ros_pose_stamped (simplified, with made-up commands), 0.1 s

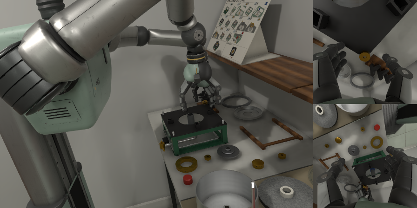R 408 146 1094, 0 0 -100, -100 5 0, 99, tips 0 -59 145, 23 58 147, 0 58 147, -23 58 147. L 462 539 926, 0 0 -100, -69 73 0, 89, tips 0 53 145, 23 -55 147, 0 -54 147, -23 -54 147. Base. Camera 338 -659 1448, -9 92 -38, 99 3 -17
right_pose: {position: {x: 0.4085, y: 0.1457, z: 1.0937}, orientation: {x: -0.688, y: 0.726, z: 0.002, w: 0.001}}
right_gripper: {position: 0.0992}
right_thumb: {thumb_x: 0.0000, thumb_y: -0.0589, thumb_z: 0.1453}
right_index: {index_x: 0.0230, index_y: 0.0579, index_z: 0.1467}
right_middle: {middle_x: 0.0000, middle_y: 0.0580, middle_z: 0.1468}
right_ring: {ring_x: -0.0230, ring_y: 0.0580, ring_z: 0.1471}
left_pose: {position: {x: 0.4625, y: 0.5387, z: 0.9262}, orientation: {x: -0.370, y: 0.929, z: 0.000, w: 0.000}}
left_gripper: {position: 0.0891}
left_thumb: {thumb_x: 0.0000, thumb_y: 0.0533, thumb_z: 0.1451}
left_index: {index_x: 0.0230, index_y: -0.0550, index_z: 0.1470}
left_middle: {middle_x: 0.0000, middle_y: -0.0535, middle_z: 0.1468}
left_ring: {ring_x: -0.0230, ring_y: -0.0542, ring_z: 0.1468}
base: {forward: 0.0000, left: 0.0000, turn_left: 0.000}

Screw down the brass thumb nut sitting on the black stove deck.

right_pose: {position: {x: 0.4085, y: 0.1459, z: 1.0937}, orientation: {x: -0.688, y: 0.726, z: 0.002, w: 0.001}}
right_gripper: {position: 0.0996}
right_thumb: {thumb_x: 0.0000, thumb_y: -0.0590, thumb_z: 0.1452}
right_index: {index_x: 0.0230, index_y: 0.0576, index_z: 0.1466}
right_middle: {middle_x: 0.0000, middle_y: 0.0575, middle_z: 0.1467}
right_ring: {ring_x: -0.0230, ring_y: 0.0576, ring_z: 0.1470}
left_pose: {position: {x: 0.4626, y: 0.5389, z: 0.9261}, orientation: {x: -0.370, y: 0.929, z: 0.000, w: 0.000}}
left_gripper: {position: 0.0732}
left_thumb: {thumb_x: 0.0000, thumb_y: 0.0467, thumb_z: 0.1446}
left_index: {index_x: 0.0230, index_y: -0.0440, index_z: 0.1469}
left_middle: {middle_x: 0.0000, middle_y: -0.0425, middle_z: 0.1468}
left_ring: {ring_x: -0.0230, ring_y: -0.0437, ring_z: 0.1468}
base: {forward: 0.0000, left: -0.0001, turn_left: 0.000}
